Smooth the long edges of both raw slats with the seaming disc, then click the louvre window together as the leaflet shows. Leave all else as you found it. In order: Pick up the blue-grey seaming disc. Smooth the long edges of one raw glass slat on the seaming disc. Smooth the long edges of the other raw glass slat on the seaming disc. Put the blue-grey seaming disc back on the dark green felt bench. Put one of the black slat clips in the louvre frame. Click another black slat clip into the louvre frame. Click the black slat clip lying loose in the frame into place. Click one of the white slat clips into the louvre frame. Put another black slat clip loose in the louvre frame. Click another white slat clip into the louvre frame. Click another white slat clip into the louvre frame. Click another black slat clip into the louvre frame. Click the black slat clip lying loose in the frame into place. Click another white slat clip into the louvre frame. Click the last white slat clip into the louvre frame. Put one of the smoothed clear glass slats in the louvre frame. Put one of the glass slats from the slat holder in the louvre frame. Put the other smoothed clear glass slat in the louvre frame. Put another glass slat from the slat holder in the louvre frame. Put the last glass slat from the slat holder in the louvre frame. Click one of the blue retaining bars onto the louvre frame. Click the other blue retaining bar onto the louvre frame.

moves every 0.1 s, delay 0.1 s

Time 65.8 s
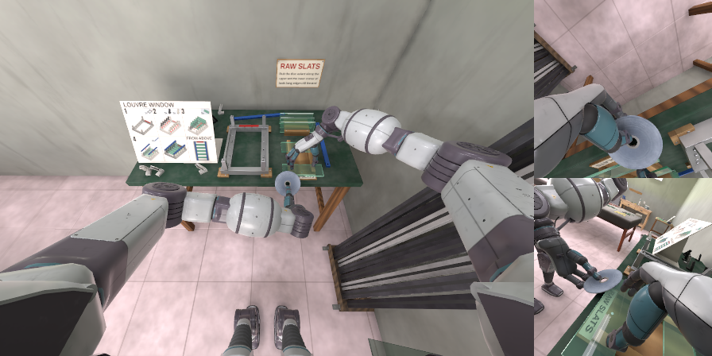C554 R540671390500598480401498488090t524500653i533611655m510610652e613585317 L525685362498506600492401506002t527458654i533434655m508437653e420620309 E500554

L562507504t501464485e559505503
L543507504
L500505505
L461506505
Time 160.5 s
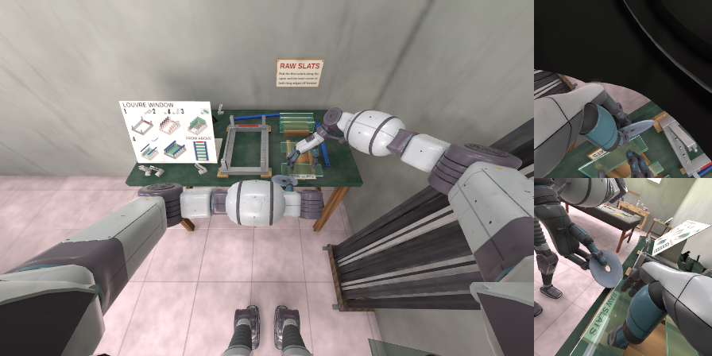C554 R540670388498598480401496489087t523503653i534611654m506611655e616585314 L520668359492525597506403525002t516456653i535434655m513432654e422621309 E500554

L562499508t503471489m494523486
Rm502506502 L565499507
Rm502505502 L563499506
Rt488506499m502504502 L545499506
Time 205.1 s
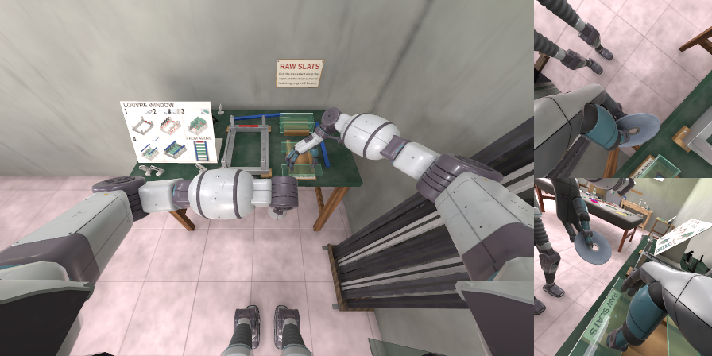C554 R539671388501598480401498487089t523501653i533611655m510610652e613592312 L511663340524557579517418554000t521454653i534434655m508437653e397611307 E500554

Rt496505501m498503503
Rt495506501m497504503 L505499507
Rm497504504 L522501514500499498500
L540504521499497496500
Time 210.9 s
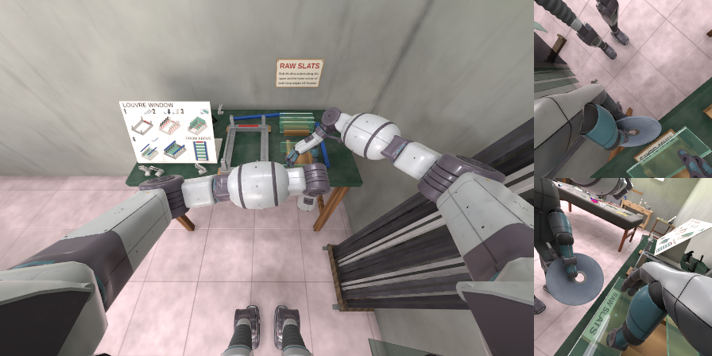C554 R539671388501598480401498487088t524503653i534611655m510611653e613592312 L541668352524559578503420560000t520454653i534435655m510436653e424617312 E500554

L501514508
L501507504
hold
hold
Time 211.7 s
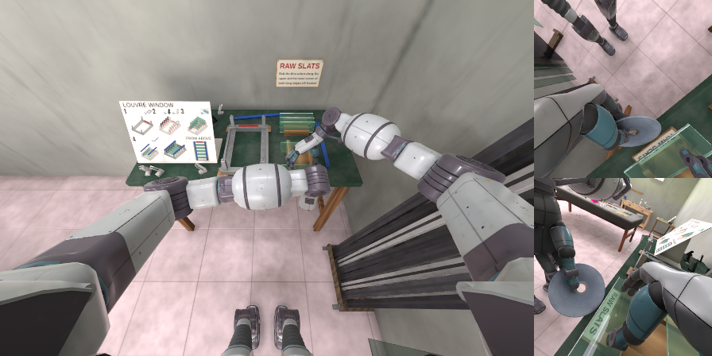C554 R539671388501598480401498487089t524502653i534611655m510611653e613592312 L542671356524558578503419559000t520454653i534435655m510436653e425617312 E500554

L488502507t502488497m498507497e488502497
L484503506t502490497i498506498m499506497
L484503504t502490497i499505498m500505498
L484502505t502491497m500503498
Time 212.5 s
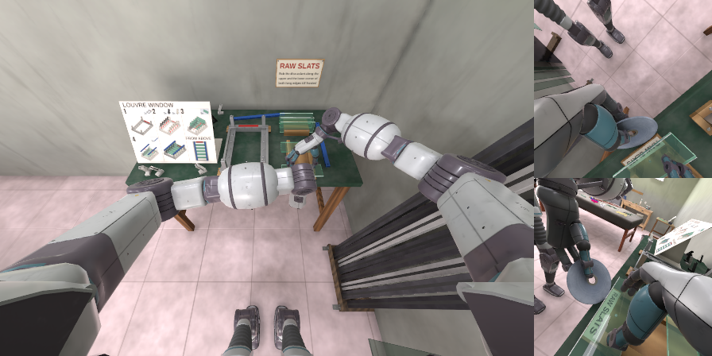C554 R539671387501598480401498487089t524502653i534611655m510611653e613592312 L529671356524558578503419559000t521456654i535435655m509436653e413616310 E500554

L485503505
L491503505
hold
hold
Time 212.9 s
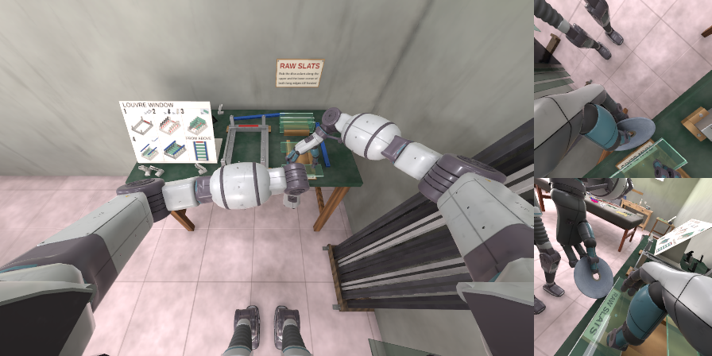C554 R539671387501598480401498487089t524502653i534611655m510611653e613592312 L525671356524558578503419559000t521456654i535435656m508436653e409616309 E500554

Lt500490497i498506498
L500503503t501482495i497509497m500507497
L499498493497500501500t502475491i496513495m499510495
L499492482495500501500t502475491
L501488475493501501500t501482494i498509496m499508496
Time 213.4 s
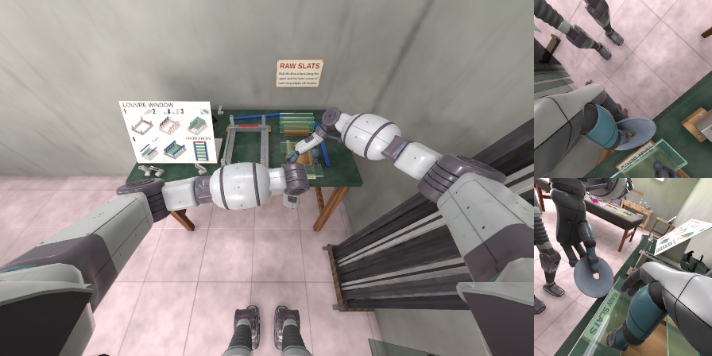C554 R539671387501598480401498487089t524502653i534611655m510611653e613592312 L525670354524559577503420560000t521455654i534435655m509436654e409616308 E500554

L501489476493501502500t502480493i498510496m500509495
L501493486t502478492i497511496m500511495
L502499496t502476491i496512495m499512494
hold
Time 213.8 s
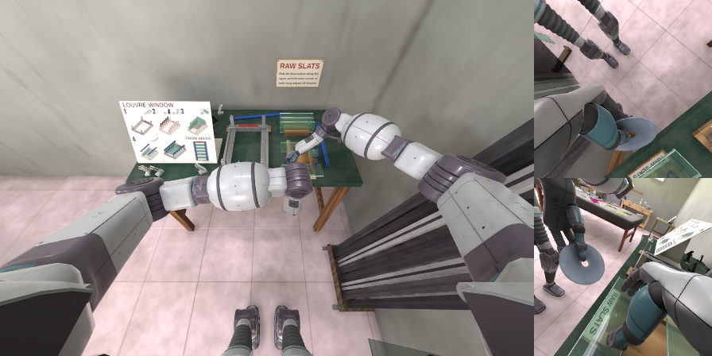C554 R539671387501598480401498487089t524502653i534611655m510611653e613592312 L525665344524565572505425566000t521454654i535436655m509435654e409615309 E500554

Lt501482494i497509496m499509495
L504501504499499500500t502480493m499510495
L521500508500496500500t502478492i497511496m499511494
L541499512500492499500t502477492
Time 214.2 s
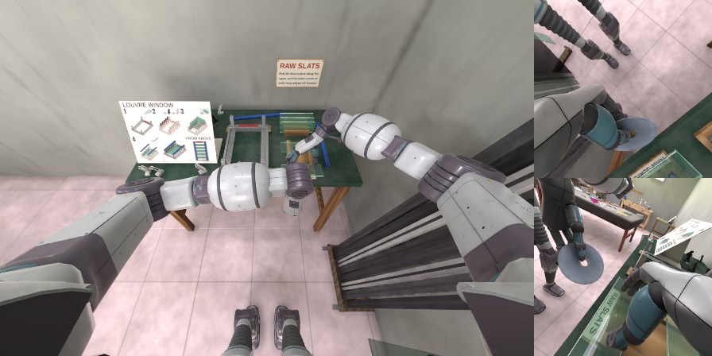C554 R539671387501598480401498487089t524502653i534611655m510611653e614592312 L526665345523565572505425566000t521454654i534435655m509435654e412616310 E500554

L554499513500490498500t502476491i497513495m498512493
L554499514500490498500t501477491i497512495
L542501517500492499500t502474490i497513495m498513493
L529504521500495499500t503471488i496514494m498514492
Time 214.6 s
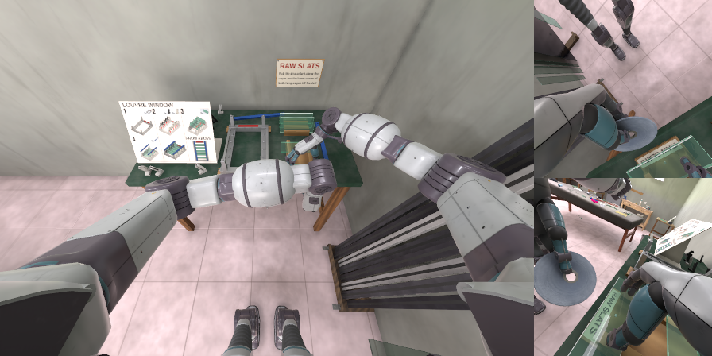C554 R539671387501598480401498487089t524502653i534611655m510611653e613592312 L545664349515564575494425565000t521454654i534436655m509436653e433617313 E500554

L514509526500497499500t503468486i496515493m498515491
L505511527501499500500t503469487
L500509519507500501500
L501506509513501501500
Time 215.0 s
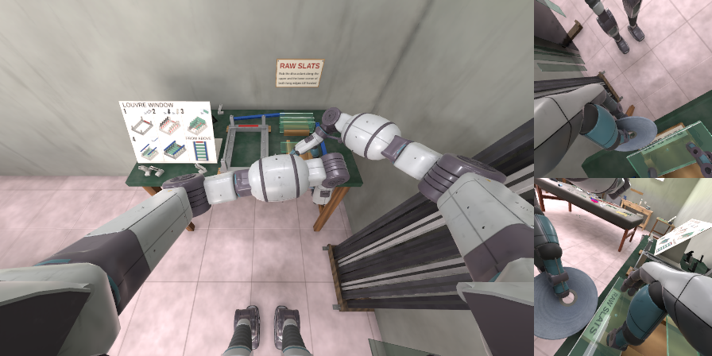C554 R539671387501598480401498487089t524502653i534611655m510611653e613592312 L550666358512564576491424565000t520454653i535436655m506436653e438617314 E500554

L501505503516501501500t502472489i496514495m500514493
L501504504517500501500t502473489i496513495m500513493
L501504504517500501500t501477492i496511496m501511495
L501504505518500502500m501511494
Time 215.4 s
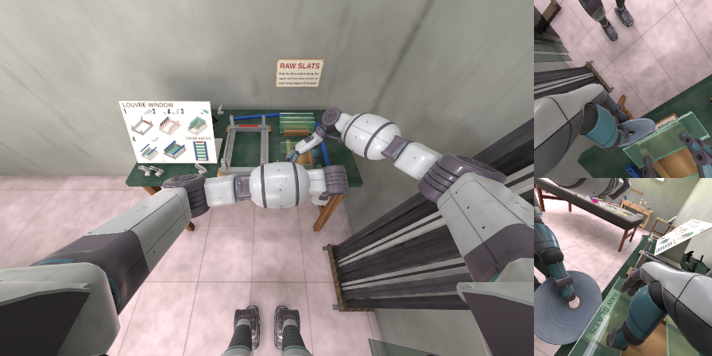C554 R539671387501598480401498487089t524502653i534611655m510611653e613592312 L550667360511545589493411546000t521455654i535436655m506436653e438618314 E500554

L500504507518500502500t500473489i496513494m500513493
L503503507517500502500t501469488i496515494m499514492
L515501508512500501500t501467486i495518492m500517491
L529499509
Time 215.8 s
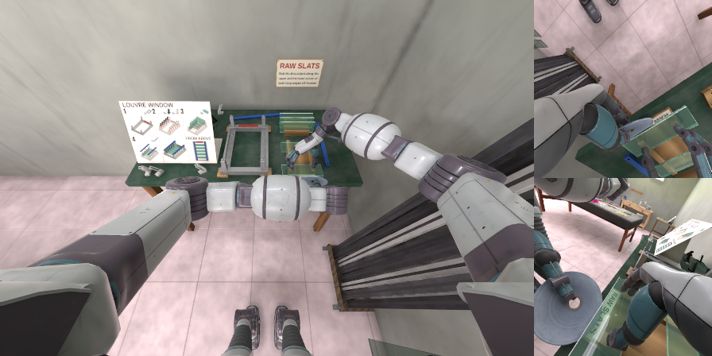C554 R539671387501598480401498487089t523502653i534611655m510611653e614592312 L551668360510526596497404527001t521455654i536433656m506434654e440619313 E500554

L539498508t501468487m502518490
L535499506m504517490
L504499504i492523491
L468500504t497470487m498518489
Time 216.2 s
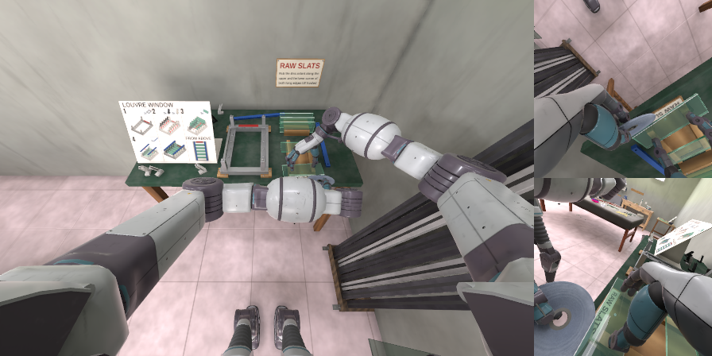C555 R539671387501598481401498486090t520501652i534611655m510610653e613592311 L562667361509525596496403525001t524454653i538431656m509433655e451619312 E500554

L445501504503500500500m496517490
L440500505
L442500506t501469487i487522490m502517490
L451499506
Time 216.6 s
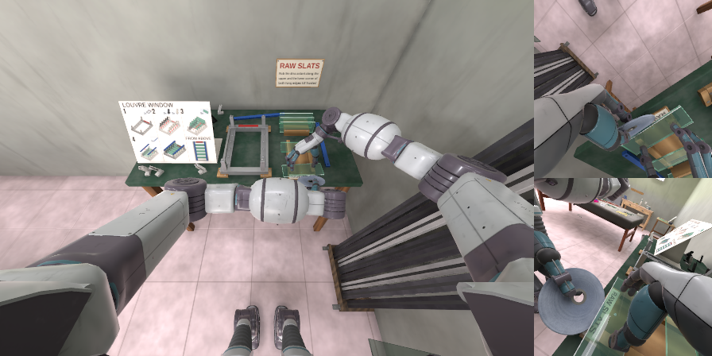C555 R539671387501598481401498487090t520501652i534611655m510610652e614592311 L546667360510524596495403525001t521455653i542432656m505435654e434619312 E500554

L488500506t500470488i486525489m500517490
L527499507m498517491
L553499507
L559499506m495515492
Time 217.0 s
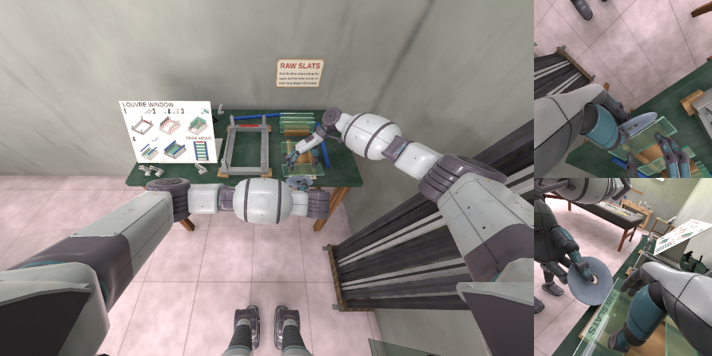C555 R540671388500598481401498487090t520500652i534611655m509610652e614592311 L542667361510524597495403524000t519453653i538435655m512434654e434619312 E500554

L559500504
L550500504t505472488
L512501504m499515492
L471501503
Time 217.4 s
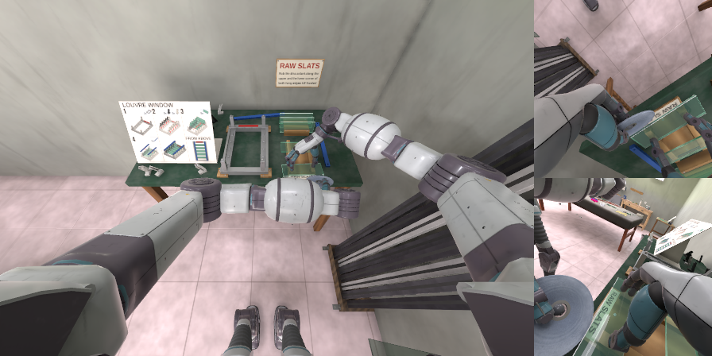C555 R539671388501598481401498487090t520501652i534611655m509611652e613592312 L561667361509523597496403524000t519453653i537435655m508436652e450619312 E500554

L445504502
L442502502t502474490i492517492m497510495
L445502502t503471488i491518491m497511494
L453502502t503470488i490518491
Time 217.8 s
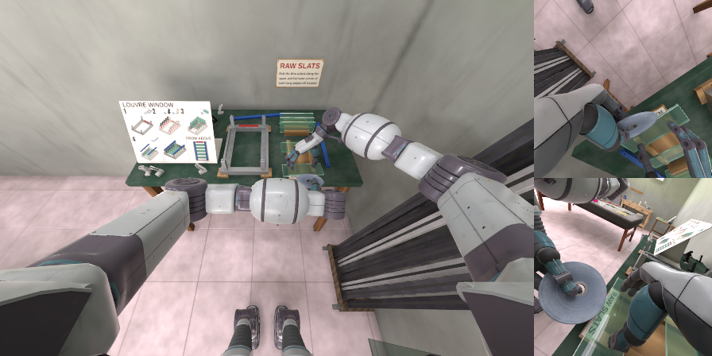C555 R540671388501598481401498487090t520500652i534611655m509610652e614592311 L543667361510522597496403522000t520453653i539438654m509437652e429618312 E500554

L490502502t504470488i490518491m498512494
L529502504m498511494
L555502504
L559503504i496520491m500511494
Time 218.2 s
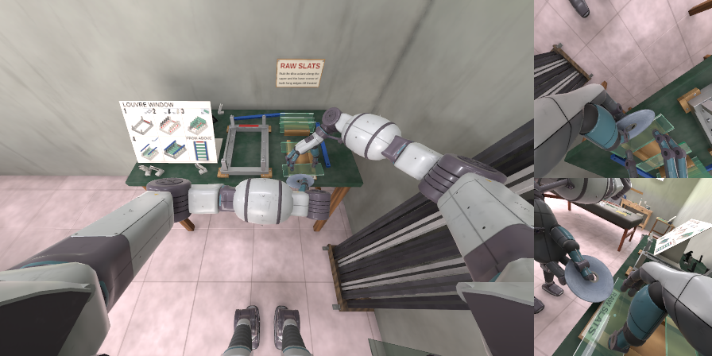C554 R540671388501598481401498487090t520500652i534611655m509609652e614592312 L543667361510522597496403522000t521453653i532435655m508439651e434619312 E500554

L558502503i497520491m499508496
L549501502t501470488i498520492m498506498
L512501502
L472502502i495520491m498507497
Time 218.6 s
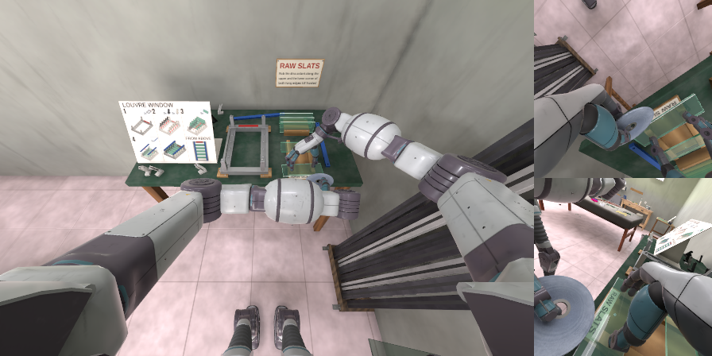C554 R539671388501598481401498487090t520501652i534611655m509611652e613592312 L563667361509522597496403522000t522454653i536438655m509439651e451619312 E500554

L446502503i491517491m498509496
L442501502t501472489i495516492m499507497
L444502503t501469487i499520491m500507496
L453503503i494518492
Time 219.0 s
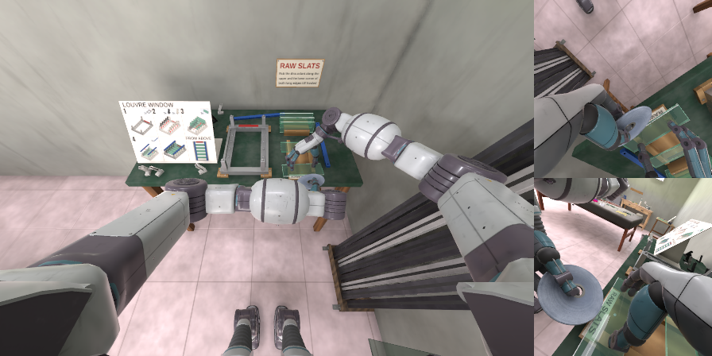C555 R540671388501598481401498487090t520500652i534611655m509610652e614592311 L546667361510522597496403522000t522454653i534437655m508440651e435619312 E500554

L490502503t500469487i492518491m498507497
L530502503i494518491
L555502503i502521491m499505498
L559503504i499521491m500506498
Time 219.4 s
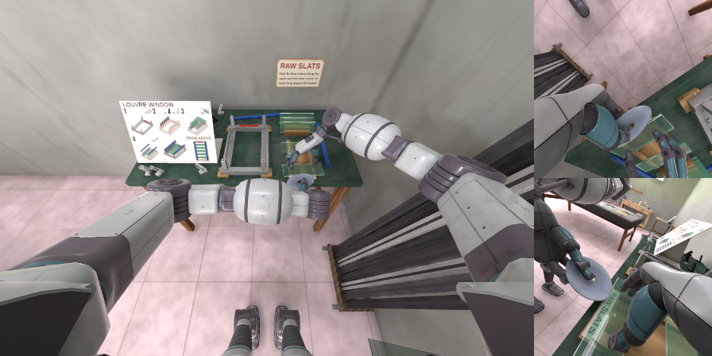C554 R540671388501598481401498487090t520500652i534611655m509610652e614592312 L543667361510522597496403522000t522454653i533436655m508441650e434619312 E500554

L557502504
L548501503t499469487i490516492
L512501502
L472502501t499469487m498507498
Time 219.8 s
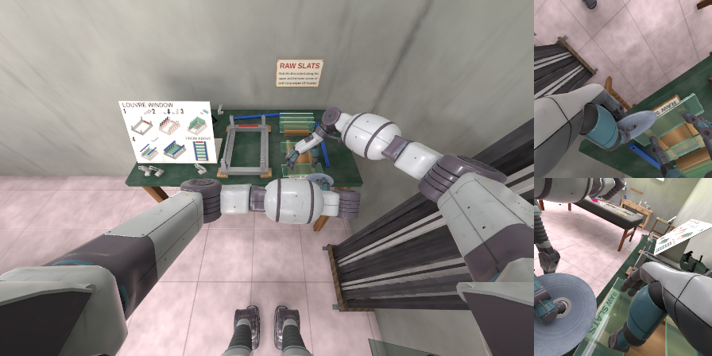C555 R539671388501598481401498487090t520501652i534611655m509611652e613592312 L563667362509522597496403522000t522454653i538440654m510439651e450620312 E500554

L446503502t499472489i491515493m498505499
L446502502t498475490i491514493m499504499
L466502503t499472488i491516492m499505498
L488502503t500468487m499507498
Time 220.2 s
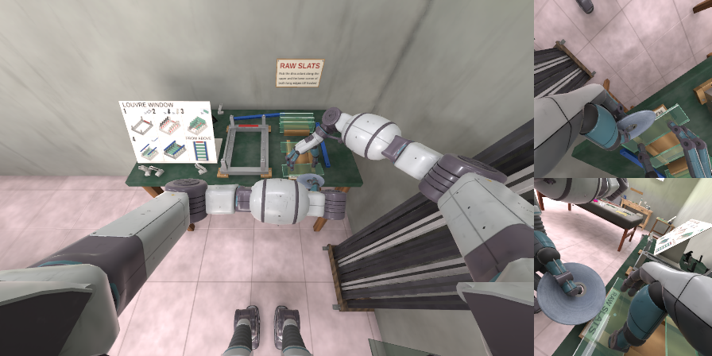C555 R540671388501598481401498487090t520500652i534611655m509610652e614592311 L544667361510522597496403522000t522454653i534437655m509440651e432619311 E500554

Li497519492m499506498
Lt499469487i502521492m500504499
L497502503t498472488i503519492m500503499
L478502502t496478491i500517493m500501500
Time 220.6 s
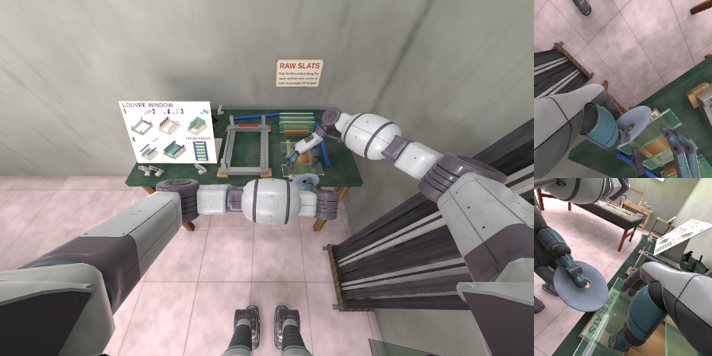C554 R539671388501598481401498487090t520501652i534611655m509611652e613592311 L543667361510522597496403522000t522454653i534436655m509440651e431619311 E500554

L466502502t496478492
L490503503t497476490i497516493
L529502503t497473489i496517492m500503499
L556502503t498470487i495518492m500505499
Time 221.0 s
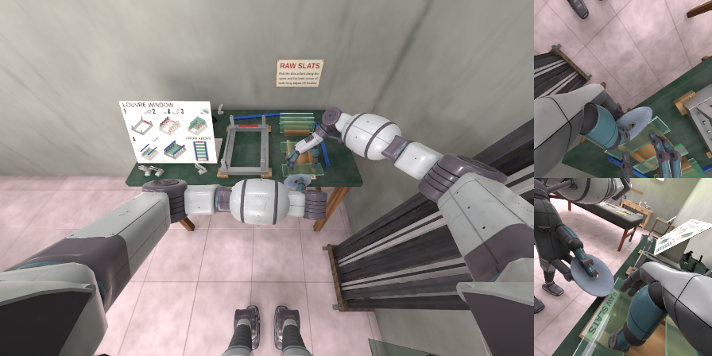C554 R540671388501598481401498487090t520500652i534611655m509610652e614592311 L535667361510522597496403522000t522454653i533436655m508440651e424618311 E500554

L560503503t497473489i496517493m500503500
L557503503i499517493
L548502503t497470487i500521491m499503499
L512501502t497469487i496520491m499504499
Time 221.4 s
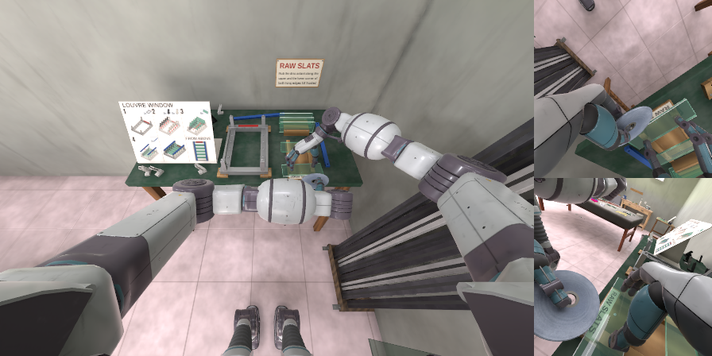C554 R539671388501598481401498487090t520501653i534611655m509611652e613592311 L559667362509521597496403522000t522454653i533436655m509440651e450620312 E500554

L472502501t497469486
L446503502m500504499
L443503502
L445502502t496469486i499520491
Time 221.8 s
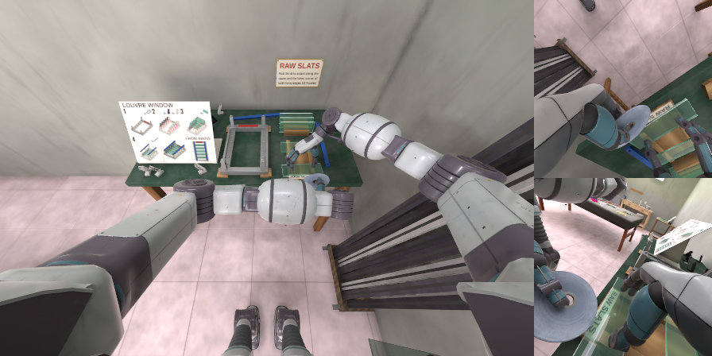C554 R539671388501598481401498487090t520501653i534611655m509611652e613592311 L551667361509522597496403522000t522454653i530434655m508441650e440620312 E500554

L453503502
L489503504
L529503504t495469487i503522491m500502500
L555502504
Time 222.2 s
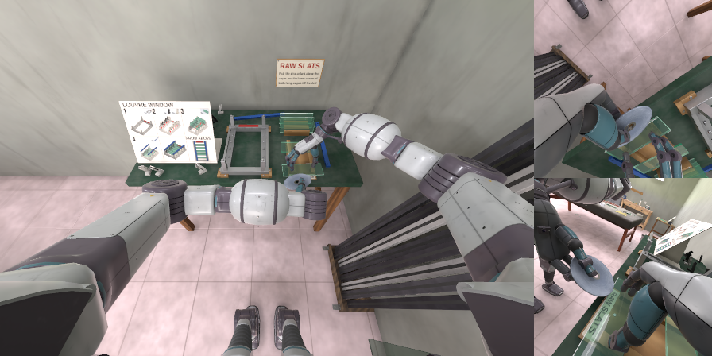C554 R540671388501598481401498487090t520500652i534611655m509609652e614592311 L537667361510522597496403522000t522454653i526433655m508441651e429619311 E500554

L559502503t493475489i502519492m500500501e556500505
L557502503t492477490i498517493
L548502503t493474489i497517493m500501501
L513503502499498502500t493470487i497518492m500503500
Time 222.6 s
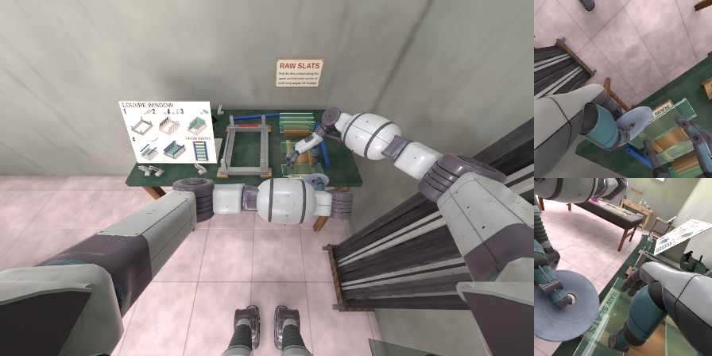C555 R539671388501598481401498487090t520501653i534611655m509611652e613592312 L559667362509521597496402522000t521454653i533435655m508440651e450619312 E500554

L474502501499496504500t494469486i496518492
L450502502499495505500t493472488i495515493m500502501
L446502503499495505500t493469486i493515493m499503500
L447503502500495505500i494516493
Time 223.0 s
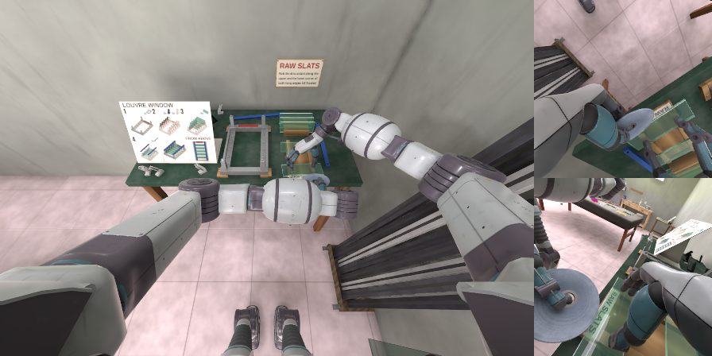C554 R539671388501598481401498487090t520501653i534611655m509610652e614592311 L549667361503522597500403522000t521454653i535437655m509440651e441619312 E500554

L448503502500494506500i495517492
L448503502500494506500m500503500
L454502503500494506500
L487503503
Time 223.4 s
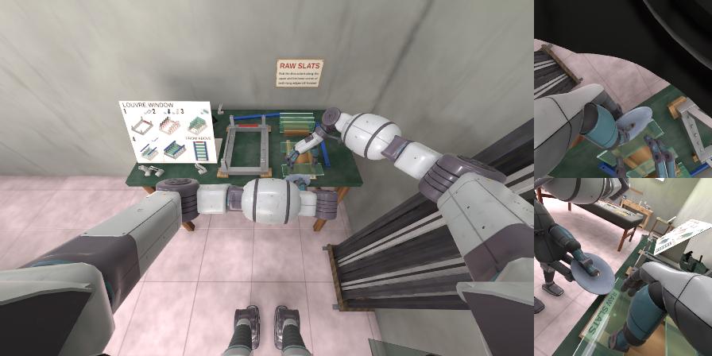C554 R539671388501598481401498487090t520501652i534611655m509610652e613592312 L527667361494522597506403522000t521454653i532436655m508440651e426618311 E500554

L525503503
L550503503
L547502503
L512502502
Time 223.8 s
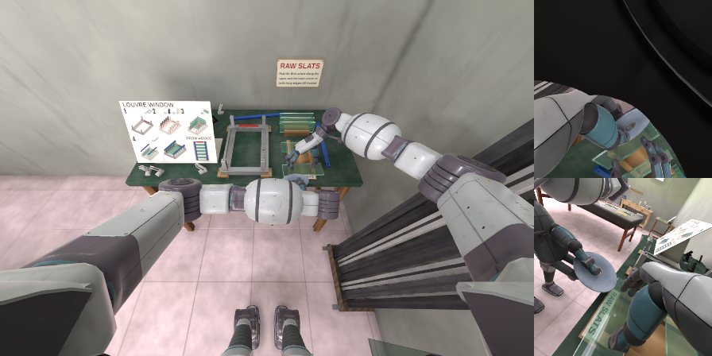C554 R539671388501598481401498487090t520501652i534611655m509610652e613592312 L536667361492522597507403522000t521454653i533436655m508440651e440620312 E500554

L473502502
L451503502t492469486m500502501
L455502502
L490502503
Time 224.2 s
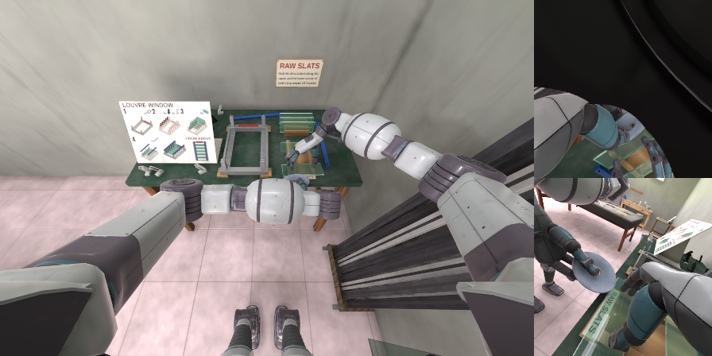C555 R540671388501598481401498487090t520500652i534611655m509610652e614592311 L527667360491522597507403522000t521454653i533436655m508440651e427619311 E500554

L528502504
L551502503
L549503503498499500500
L531502502493499498500
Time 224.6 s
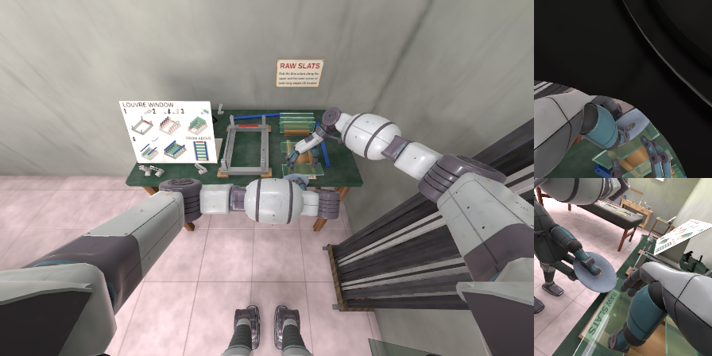C555 R539671388501598481401498487090t520501653i534611655m509611652e613592312 L536667361491522597507403522000t521454653i533436655m508440651e440620312 E500554

L512501503488498495500
L500500503485497494500
L499501503484497494500
L501501503484498494500m500501502
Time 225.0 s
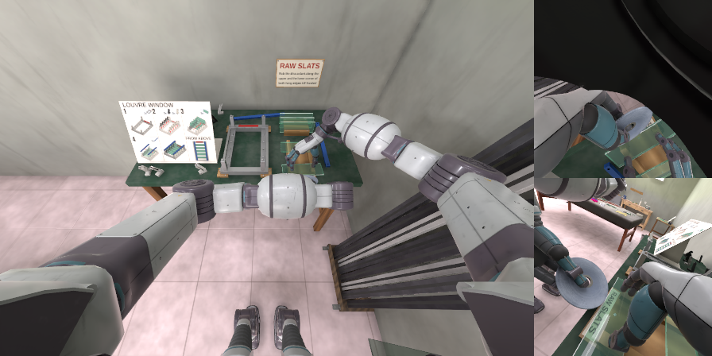C554 R539671388501598481401498487090t520501653i534611655m509610652e614592311 L542667361490538592500407538000t521454653i533436655m508440651e442621311 E500554

L502501504484498494500
L501501504484497494500
L500501501485497495500
L500497486490498497500
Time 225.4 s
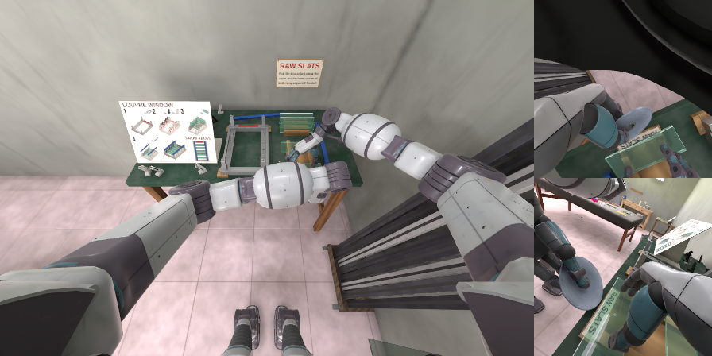C554 R539671388501598481401498487090t520501653i534611655m509610652e613592312 L542668361491558581490418557000t521454653i533436655m508440651e441621310 E500554

L501493470
L502493461499501500500
L502497465499503501500
L502509481498509502500
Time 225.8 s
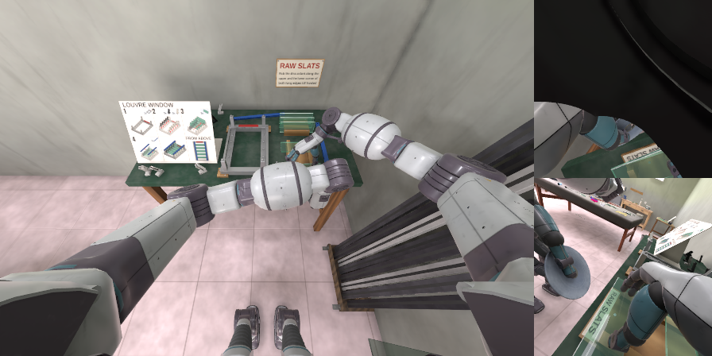C554 R539671388501598481401498487090t520501652i534611655m509610652e613592312 L542665348492563578488422562000t521454653i533436655m508440651e440624308 E500554

L501522496498515502500
L500530505498518503500
L501530506497519503500
L502529506497519502500
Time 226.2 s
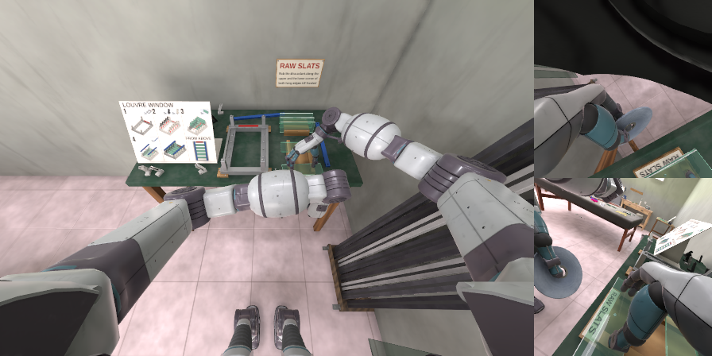C555 R539671388501598481401498487090t520501653i534611655m509610652e614592311 L543673345506564576504423564000t521454653i533436655m508440651e436623308 E500554

L501527505497518502500
L500518504498512501500
L501508503m501500502
hold
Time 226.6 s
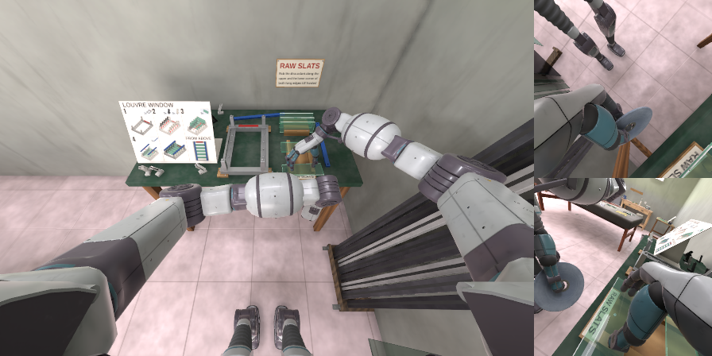C555 R539671388501598481401498487090t520501653i534611655m509610652e614592311 L544681345520567572519426564000t521454653i533436655m508440651e433622309 E500554

L501502502
hold
Lt492468485m500499502
R504516496496499502500 L508499494502501499500t492471487i497517493
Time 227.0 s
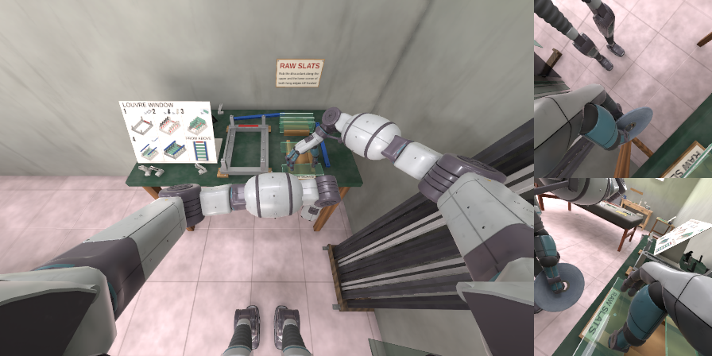C554 R539671388501598481401498487090t520501653i534611655m509610652e613592312 L544681345520567572519426564000t521454653i533436655m509440651e433622309 E500554

R504500498496497502500 L520494479508502497500t492473488i497516493m500498503
R510487498496495502500t502510501i500495500m500496502 L531490467513504495500t493474489i496515494
R519479496497495502500t502516500i500491500m500492500 L536487465516505494500t493477491i495512495
R529478493498496502500t501522499i499488500m500489499e513486495 L537489474517505494500t495482493i497510496m500497503
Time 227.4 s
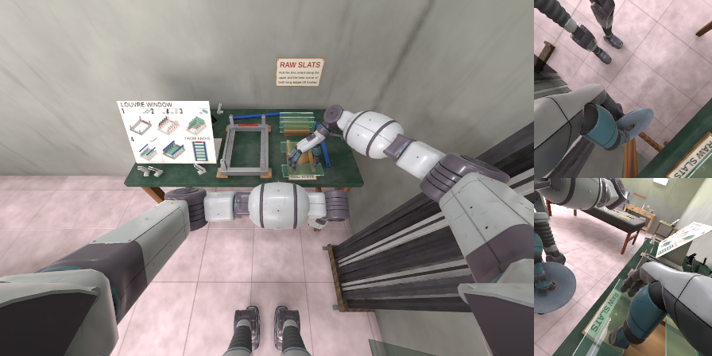C555 R543665385500598478402496482075t522511653i533606655m509607654e615590309 L554676334527553580517415551000t521454653i534436655m508440651e438625305 E500554

R536489488497496501500t500498500i501500500m501500500e515489492 L538495486517505493500
R541495488497496501500t499494500i500501500m501500501e516493490 L538500505517506493500t495480492i497512495
R543497489497496502500t500495500i500498500m500497501e516495489 L536504523516506493500t495478492m501498503
R542498490497496502500t500505500i500492500m500492500e515495490 L533506535514505494500t495476490i496513494m500499502
